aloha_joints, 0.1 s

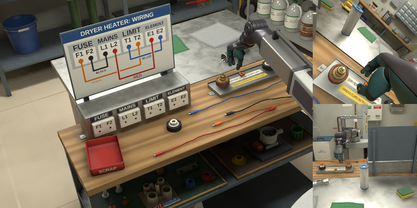R joints 8 98 185 6 -62 -9, 812 -74 104, 0 0 -100, 100 1 0, 27, tips 15 27 122, 23 69 124, 6 69 123, -9 30 74, -18 31 66. Torso joints 539. Base. Camera -478 804 1000, 77 -30 -57, -42 -90 -9
[0.139, 1.714, 0.185, 0.101, -1.080, -0.163, 0.29, 0.015, 0.027, 0.122, 0.023, 0.069, 0.124, 0.006, 0.069, 0.123, -0.009, 0.030, 0.074, -0.018, 0.031, 0.066, 0.539, 0.000, 0.000, 0.000]

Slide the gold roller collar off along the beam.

[0.075, 1.705, 0.179, 0.061, -1.066, -0.092, 0.32, 0.015, 0.025, 0.122, 0.024, 0.071, 0.123, 0.007, 0.069, 0.123, -0.009, 0.031, 0.077, -0.017, 0.031, 0.067, 0.539, 0.000, 0.000, 0.000]
